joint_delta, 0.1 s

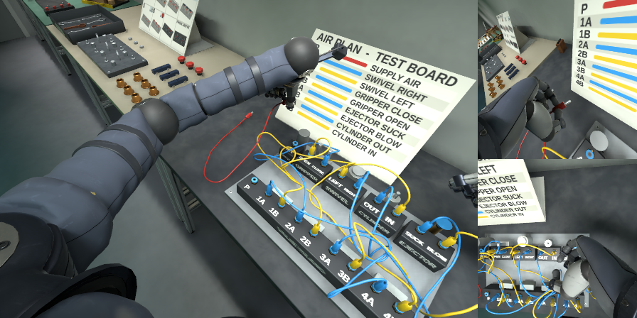R joints 73 60 -58 109 93 -88 106, 494 -196 183, -19 76 -63, 53 -46 -71, 7, tips 17 32 107, 18 63 107, 7 44 74, -10 40 66, -22 39 60. L joints 72 23 -61 81 31 -98 87, 682 160 128, 11 -12 -99, -74 -68 0, 1, tips 18 -34 106, 19 -56 108, 7 -45 63, -10 -42 57, -22 -42 51. Torso joints 682. Base. Head 26 49. Camera 121 34 528, 59 29 -75, 44 -90 0

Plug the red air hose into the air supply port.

Rt500500500i500500500m500500500r500500500l500500500 L526510487497547532354499t501492496i502508496m500500500r500500500l501501500 B500500500
